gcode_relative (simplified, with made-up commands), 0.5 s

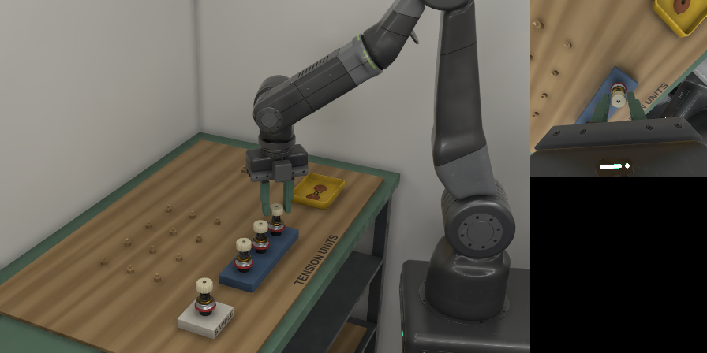R 426 -70 89, 0 1 -100, -92 -40 0, 32. Camera 285 1140 780, 12 -88 -46, -99 -14 0

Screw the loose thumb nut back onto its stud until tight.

G91 G1 X-0.1 Y-0.2 Z0.3 A0.0 B-0.3 C45.8 S13.3
